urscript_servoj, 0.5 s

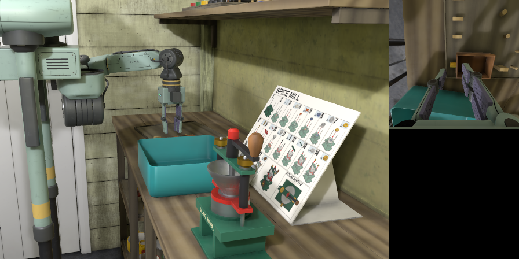R joints -95 99 72 130 -109 -97 42, 531 163 94, 0 0 -100, 98 17 0, 35. Torso joints 596. Base. Camera 218 -1175 448, 28 93 -25, 96 -28 1
servoj([-1.6603, 1.7364, 1.2635, 2.2710, -1.8992, -1.6891, 0.7385])
rq_move(181)
set_torso([0.596])
set_base([0.000, 0.000, 0.0000])

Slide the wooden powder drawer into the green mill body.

servoj([-1.6604, 1.7302, 1.2757, 2.2781, -1.8816, -1.6848, 0.7375])
set_base([0.000, 0.000, -0.0002])
